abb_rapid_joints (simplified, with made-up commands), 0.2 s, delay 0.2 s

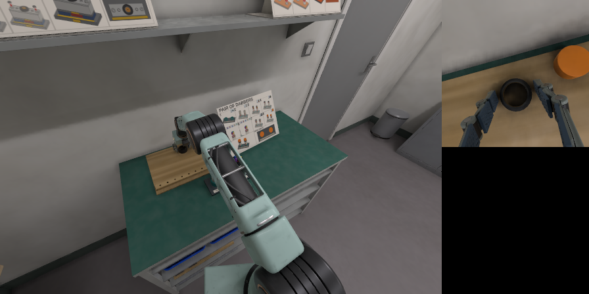R joints -25 71 -4 52 9 31 -6, 749 310 38, 39 19 -90, 41 -91 -1, 69. Torso joints 395. Base. Camera 2 129 736, 72 -5 -69, -7 -100 0
MoveAbsJ [-24.7,71.0,-4.0,52.4,8.6,31.4,-6.2], v10, fine, tool0;
g_MoveTo 69.2;
Set_torso [394.8];
Set_base [0.0,0.0,0.0];

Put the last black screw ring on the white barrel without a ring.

MoveAbsJ [-24.9,71.3,-4.3,52.4,8.7,31.1,-5.5], v10, fine, tool0;
g_MoveTo 49.1;
